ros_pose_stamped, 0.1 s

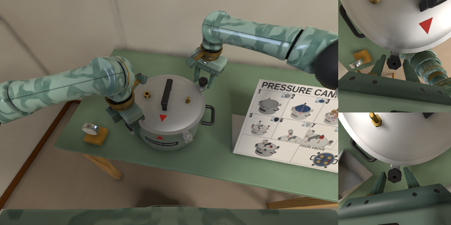R 573 -132 176, -1 0 -100, 62 79 0, 48. L 381 120 178, 0 0 -100, -72 -69 0, 48. Base. Head 0 56. Camera 131 0 618, 56 0 -83, 0 -100 0
right_pose: {position: {x: 0.5730, y: -0.1316, z: 0.1761}, orientation: {x: -0.325, y: -0.946, z: 0.001, w: 0.002}}
right_gripper: {position: 0.0483}
left_pose: {position: {x: 0.3810, y: 0.1202, z: 0.1776}, orientation: {x: 0.920, y: -0.393, z: 0.000, w: 0.000}}
left_gripper: {position: 0.0481}
base: {forward: 0.0000, left: 0.0000, turn_left: 0.000}
head: {pan: 0.000, tilt: 0.978}

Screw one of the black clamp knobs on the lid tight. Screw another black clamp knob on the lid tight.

right_pose: {position: {x: 0.5737, y: -0.1319, z: 0.1765}, orientation: {x: -0.102, y: -0.995, z: -0.002, w: 0.003}}
left_pose: {position: {x: 0.3813, y: 0.1201, z: 0.1781}, orientation: {x: 0.985, y: -0.170, z: 0.000, w: 0.000}}
head: {pan: 0.000, tilt: 0.979}
